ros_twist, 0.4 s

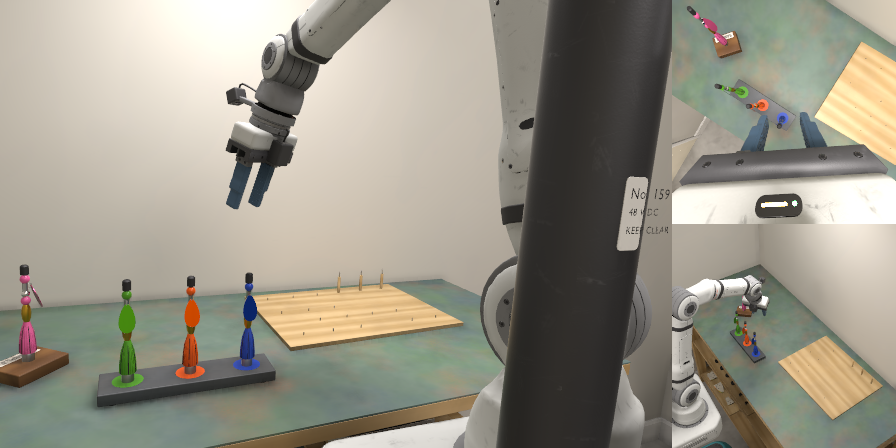R 521 205 291, 25 23 -94, 65 -76 -1, 45. Base. Camera -245 342 376, 92 -36 -15, -35 -93 6

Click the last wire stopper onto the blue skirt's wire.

finished: true
